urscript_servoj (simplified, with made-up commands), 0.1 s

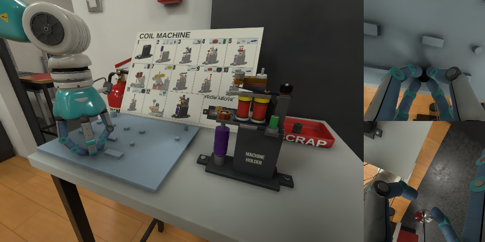R joints 112 71 -91 112 -64 86 -10, 403 -240 245, 0 -1 -100, -34 -94 1, 30, tips 0 -21 111, 94 0 111, 0 22 111, -93 0 111. L joints 63 78 -75 124 -98 74 26, 362 319 24, -1 -1 -100, 82 -57 0, 16, tips 0 13 123, 14 0 123, 0 -17 124, -13 0 123. Torso joints 467. Base. Head 22 24. Camera 162 35 214, 85 34 -41, 37 -93 0
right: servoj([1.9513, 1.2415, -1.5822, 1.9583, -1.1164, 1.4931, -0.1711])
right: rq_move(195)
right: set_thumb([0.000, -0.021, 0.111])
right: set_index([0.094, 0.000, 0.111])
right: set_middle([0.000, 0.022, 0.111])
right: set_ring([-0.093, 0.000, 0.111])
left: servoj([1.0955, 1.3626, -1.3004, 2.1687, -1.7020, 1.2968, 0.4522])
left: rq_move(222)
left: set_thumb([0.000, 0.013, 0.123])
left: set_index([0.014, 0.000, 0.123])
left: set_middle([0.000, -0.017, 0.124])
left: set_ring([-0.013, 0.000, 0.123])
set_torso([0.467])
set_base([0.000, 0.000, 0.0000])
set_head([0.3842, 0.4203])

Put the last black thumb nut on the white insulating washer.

right: servoj([1.9517, 1.2422, -1.5820, 1.9593, -1.1162, 1.4933, -0.1706])
right: set_thumb([0.000, -0.022, 0.111])
right: set_index([0.097, 0.000, 0.108])
right: set_ring([-0.097, 0.000, 0.108])
left: servoj([1.0932, 1.3620, -1.3011, 2.1688, -1.7062, 1.2920, 0.4527])
left: rq_move(255)
left: set_thumb([0.000, 0.005, 0.119])
left: set_index([0.002, 0.000, 0.117])
left: set_middle([0.000, -0.003, 0.117])
left: set_ring([-0.001, 0.000, 0.117])
set_base([0.000, 0.000, 0.0005])
